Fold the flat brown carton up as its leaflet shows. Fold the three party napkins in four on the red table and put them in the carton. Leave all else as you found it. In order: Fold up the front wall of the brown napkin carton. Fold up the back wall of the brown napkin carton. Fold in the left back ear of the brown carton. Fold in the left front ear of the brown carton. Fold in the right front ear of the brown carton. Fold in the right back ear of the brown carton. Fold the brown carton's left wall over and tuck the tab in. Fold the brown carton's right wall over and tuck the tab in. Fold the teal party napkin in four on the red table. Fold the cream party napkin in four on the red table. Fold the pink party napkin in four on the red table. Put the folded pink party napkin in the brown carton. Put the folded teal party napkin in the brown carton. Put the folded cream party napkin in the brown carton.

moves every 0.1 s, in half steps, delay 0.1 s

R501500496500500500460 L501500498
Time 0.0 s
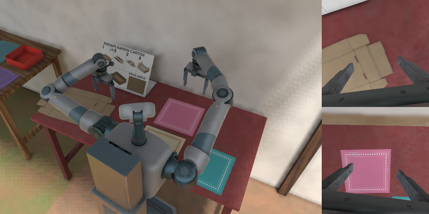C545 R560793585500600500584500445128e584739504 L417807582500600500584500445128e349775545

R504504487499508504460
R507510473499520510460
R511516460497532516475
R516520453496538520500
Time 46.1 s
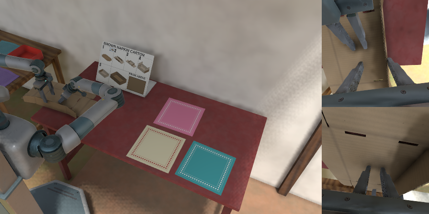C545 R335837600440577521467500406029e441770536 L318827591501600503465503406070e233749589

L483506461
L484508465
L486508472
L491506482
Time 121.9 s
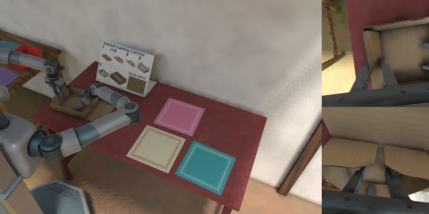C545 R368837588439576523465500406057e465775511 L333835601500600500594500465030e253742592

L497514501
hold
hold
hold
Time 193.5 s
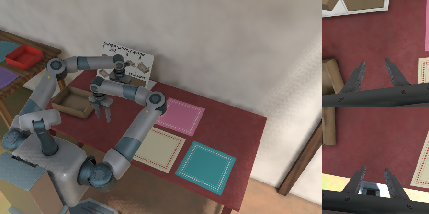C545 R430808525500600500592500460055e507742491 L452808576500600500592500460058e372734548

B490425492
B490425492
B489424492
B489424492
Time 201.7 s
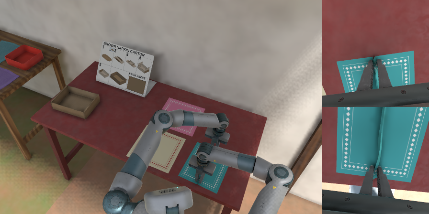C545 R560839447500600500588500453012e632762405 L586839497500600500588500453013e506753475

hold
R501508498500500500496 L499506497500500500495
hold
R499506497500500500503 L498508499500500500503
hold
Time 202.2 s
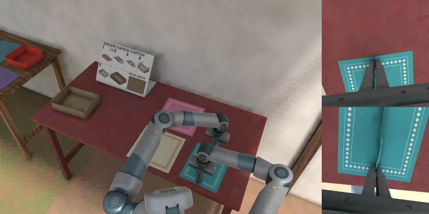C545 R560839447500600500588500453005e632762405 L586839497500600500588500453006e506753475

R499506497500500500495 L498508499500500500495
hold
hold
hold
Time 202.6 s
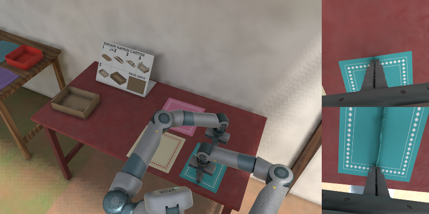C545 R560839447500600500588500453002e632762405 L586839497500600500588500453002e506753475

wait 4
L499506497
hold
hold
R501492498 L501492498
R503476499 L503476497
R506456496 L506454496
R509440492498498499500 L509438492
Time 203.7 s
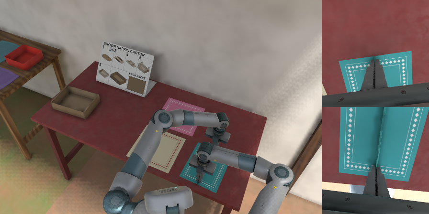C545 R560836447500600500588500453002e633760404 L586836497500600500588500453002e506751474

R514432490 L515432488
R521432488 L521432486
R528434486 L528434484e531470477
R534438480 L534436480e537470472
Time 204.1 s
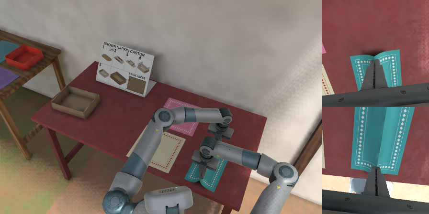C545 R563825446500600499589500454002e635754401 L589825495500600500588500453002e508746472

R537440477 L539438477
R542446474 L540444473
R547450473 L545450473
R549456472 L547456471
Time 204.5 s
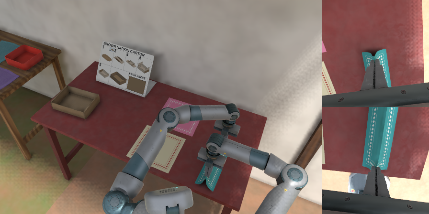C545 R570815442500600500589500454002e640749395 L596815491500600500588500453002e514742467

R552460471 L552462469
R554466470e537478451 L554466470
R549472472 L547472471
R537482477 L537482477
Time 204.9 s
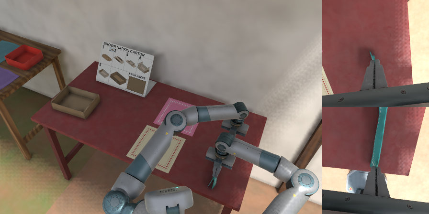C545 R579809437500600500589500454002e647745387 L605809487500600500588500453002e523741461

R521490486 L521490486
L509496492
hold
hold
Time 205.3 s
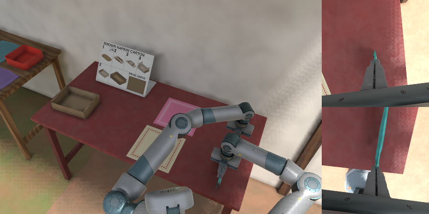C545 R582808436500600499589500454002e649745384 L608808485500600500588500453002e527742459

hold
hold
hold
hold
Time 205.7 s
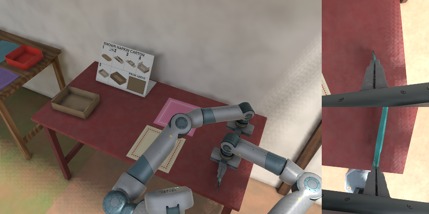C545 R582808436500600499589500454002e649745384 L608808485500600500588500453002e527742459

hold
hold
hold
hold
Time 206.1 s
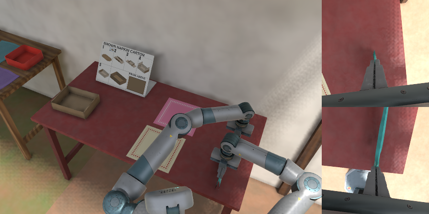C545 R582808436500600499589500454002e648745384 L608808485500600500588500453002e527742459

hold
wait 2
R491510503499500497500 L491510503499500497500
R481518506497500495500 L483518507498500493500e474502521
R471530511497500491500 L470530513495500490500e455504535
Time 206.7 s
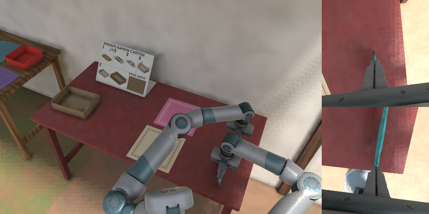C545 R581808436500600499589499454002e647745386 L608809485500600500588500453002e525742460

R465536516494500487500 L463536515494500487500
R461540517493500483500 L458538518490500484500
R460542518492500480500 L458540518489500482500
R460542520492500480500 L458540518488500479500
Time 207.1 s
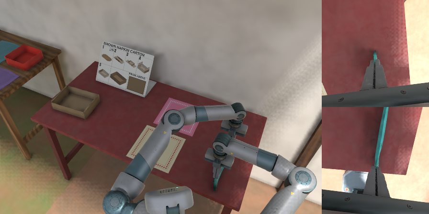C545 R576814439508600495588491454002e639745395 L602814488507600497588492453002e514743468

R458540520490500480500 L460538518488500479500
R460538518490500480500 L460538518490500480500
R460538518490500480500 L460538518490500480500
R463538517490500480500 L460536518490500480500
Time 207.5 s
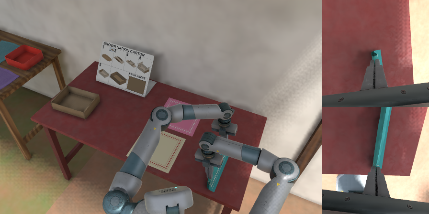C545 R570820442519598489587479455002e627747405 L596820491519598490586479454002e500748476

R463536517490500480500 L460536518488500479500e424540532
R463534515490500478500 L463534517488500479500
R465534516492500479500e410496544 L465534516488500479500
R468532515492500479500e405484538 L468532513490500480500
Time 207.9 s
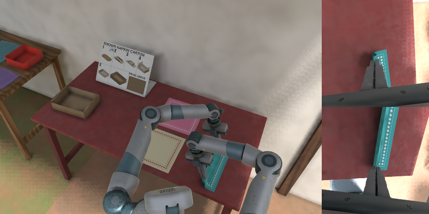C545 R564825445528595484584467456002e617749412 L591826494528595485584468456002e490753480

R470530515490500480500e406488534 L470530513490500478500
R470530513490500480500 L468530515490500478500
R468530515490498480500 L467530517488500479500
R466530514490498480500 L467530517488500479500
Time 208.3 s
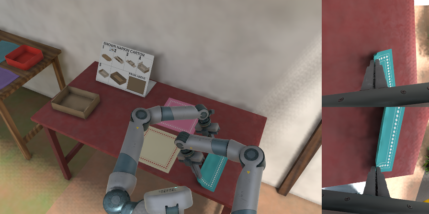C545 R559831448541589478578454459002e598748420 L585831497541589479578454458002e476762484

R466530514490500480500 L465530516490498480500
R470524513493500483500 L470524513491498482500
R476518509494500485500 L475518511494500487500
R485512506 L486510504496500492500
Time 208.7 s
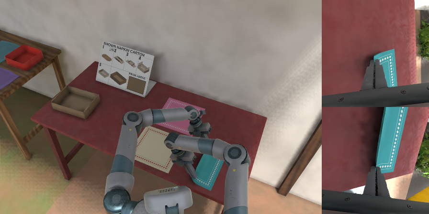C545 R553835451550582473573443462002e585753424 L579836500550582474573443462002e467770485

hold
hold
hold
hold
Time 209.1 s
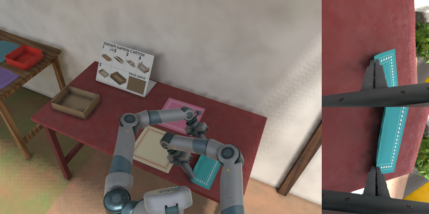C545 R552837451552581473571441462002e583754424 L578836501552581473572441463002e465771485

hold
hold
R501500496
R503500497 L503500497
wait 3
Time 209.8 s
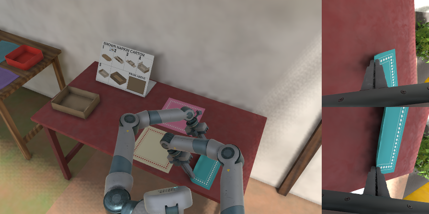C545 R552836451552581473572441462002e583754424 L578836501552581473572441463002e466771485

hold
R501500496500500500512 L501500496500500500512
hold
hold
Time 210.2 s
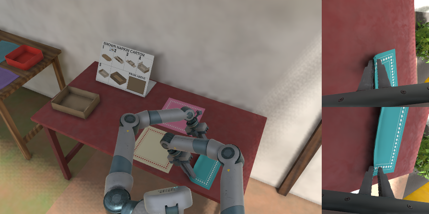C545 R552836451552581472572441463014e583754424 L578836501552581473572441463014e466771485

R501502498
L499500497
R498502499 L498500499
R493498502 L491498501
R484494505 L485494506
R476486509 L476486509
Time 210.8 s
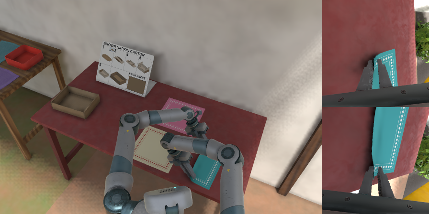C545 R552836452552581472572441463014e582754424 L578836501552581473572441463014e465771485

R470478513501500503500 L470478513501500503500e485482499
R470466513504500508504 L470466515504500508504e492462497
R475452511510500516500 L473452512510500516500e508442496
R488450504513502519503 L479450508511504516503
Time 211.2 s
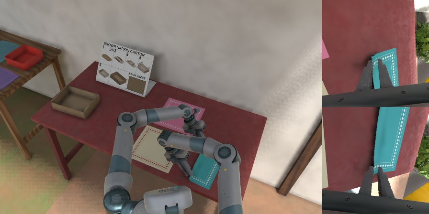C545 R547832454550582473573443462018e579752424 L573832504550582474573443462018e463766485

R506456496513508517500 L486458504513510513500
R521466486514514515506 L485472501512516508504
R534470480515522513500 L484478503515522505500
R541470478518526515505 L482478503516528503504
